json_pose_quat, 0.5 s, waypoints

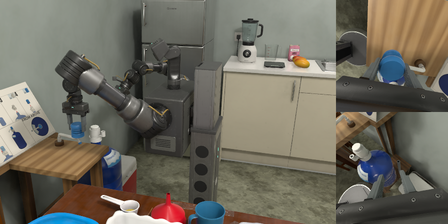R 506 -250 852, 40 58 -71, 83 -56 0, 41. L 436 236 896, 0 1 -100, 100 -4 0, 57. Base. Camera -359 1429 1458, 28 -90 -33, -96 -29 1
{"right": {"position": [0.506, -0.250, 0.852], "rotation": [0.178, -0.817, -0.432, -0.338], "gripper": 0.041}, "left": {"position": [0.436, 0.236, 0.896], "rotation": [0.004, -0.719, -0.694, -0.002], "gripper": 0.057}, "base": [0.000, 0.000, 0.000]}

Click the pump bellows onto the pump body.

{"right": {"rotation": [0.178, -0.817, -0.433, -0.337]}, "left": {"position": [0.478, 0.053, 0.879], "rotation": [-0.001, -0.511, -0.859, 0.000], "gripper": 0.049}}
